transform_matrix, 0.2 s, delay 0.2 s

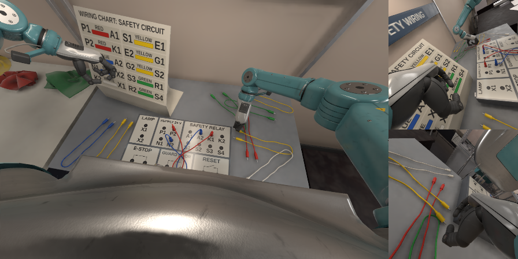R 435 -159 865, 5 -2 -100, -98 21 -5, 13, tips 17 25 106, 18 63 106, 6 43 73. L 416 378 1078, -15 -10 -98, -58 81 0, 9, tips 18 -30 107, 18 -65 108, 7 -43 74. Base. Camera 104 9 1424, 44 6 -90, 14 -99 0
right matrix: -0.206 -0.977 0.049 0.435 -0.978 0.206 -0.021 -0.159 0.010 -0.052 -0.999 0.865; gripper: 0.013; thumb: 0.017 0.025 0.106; index: 0.018 0.063 0.106; middle: 0.006 0.043 0.073
left matrix: -0.799 -0.583 -0.147 0.416 -0.574 0.812 -0.101 0.378 0.178 0.004 -0.984 1.078; gripper: 0.009; thumb: 0.018 -0.030 0.107; index: 0.018 -0.065 0.108; middle: 0.007 -0.043 0.074
base: 0.000 0.000 0.000

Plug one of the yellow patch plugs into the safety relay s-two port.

right matrix: -0.206 -0.978 0.011 0.430 -0.978 0.206 -0.012 -0.155 0.010 -0.013 -1.000 0.858; gripper: 0.006; thumb: 0.017 0.033 0.104; index: 0.019 0.058 0.105; middle: 0.006 0.043 0.072
left matrix: -0.799 -0.583 -0.147 0.417 -0.574 0.812 -0.101 0.378 0.179 0.004 -0.984 1.078; thumb: 0.018 -0.029 0.107; index: 0.018 -0.064 0.108
